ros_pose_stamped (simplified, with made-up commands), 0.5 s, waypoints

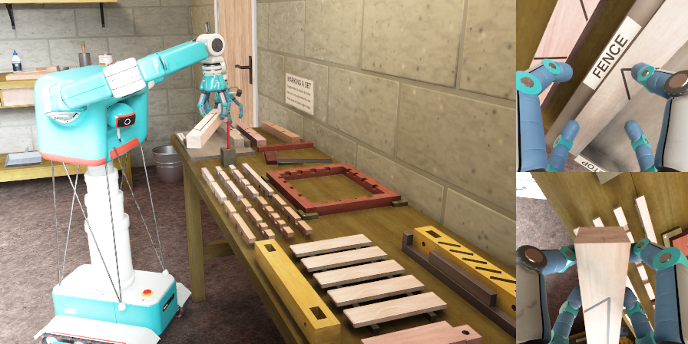R 533 -155 198, 4 -1 -100, 77 -63 4, 51, tips 0 -32 122, 32 0 122, 0 33 123, -32 0 123. L 436 292 90, 18 11 -98, 35 -94 -4, 74, tips 0 44 123, 44 0 123, 0 -44 123, -43 0 123. Base. Camera 1034 -1607 508, -23 92 -31, 97 24 -2
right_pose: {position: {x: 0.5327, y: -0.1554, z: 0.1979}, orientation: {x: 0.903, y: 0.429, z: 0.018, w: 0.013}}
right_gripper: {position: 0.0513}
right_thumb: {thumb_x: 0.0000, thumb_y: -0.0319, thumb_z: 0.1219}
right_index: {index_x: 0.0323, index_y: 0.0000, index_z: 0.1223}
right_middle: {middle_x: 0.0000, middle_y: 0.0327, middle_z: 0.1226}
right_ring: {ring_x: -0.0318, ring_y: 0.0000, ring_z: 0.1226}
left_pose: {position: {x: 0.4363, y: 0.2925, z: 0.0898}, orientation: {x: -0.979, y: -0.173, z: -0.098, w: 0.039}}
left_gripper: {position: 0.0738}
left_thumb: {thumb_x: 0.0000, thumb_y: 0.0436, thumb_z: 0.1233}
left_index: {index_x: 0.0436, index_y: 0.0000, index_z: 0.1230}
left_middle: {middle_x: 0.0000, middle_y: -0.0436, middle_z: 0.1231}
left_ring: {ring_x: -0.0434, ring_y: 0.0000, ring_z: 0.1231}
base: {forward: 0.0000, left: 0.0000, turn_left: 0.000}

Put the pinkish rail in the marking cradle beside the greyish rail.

right_pose: {position: {x: 0.5322, y: -0.1553, z: 0.1989}, orientation: {x: 0.903, y: 0.429, z: 0.016, w: 0.018}}
right_gripper: {position: 0.0365}
right_thumb: {thumb_x: 0.0000, thumb_y: -0.0059, thumb_z: 0.1107}
right_index: {index_x: -0.0067, index_y: -0.0020, index_z: 0.1014}
right_middle: {middle_x: 0.0010, middle_y: -0.0083, middle_z: 0.0966}
right_ring: {ring_x: 0.0082, ring_y: -0.0020, ring_z: 0.0956}
left_pose: {position: {x: 0.4577, y: 0.3054, z: 0.0887}, orientation: {x: -0.830, y: -0.552, z: -0.073, w: 0.000}}
left_gripper: {position: 0.0743}
left_thumb: {thumb_x: 0.0000, thumb_y: 0.0440, thumb_z: 0.1232}
left_index: {index_x: 0.0439, index_y: 0.0000, index_z: 0.1230}
left_middle: {middle_x: 0.0000, middle_y: -0.0440, middle_z: 0.1232}
left_ring: {ring_x: -0.0438, ring_y: 0.0000, ring_z: 0.1232}
base: {forward: -0.0001, left: 0.0000, turn_left: 0.000}
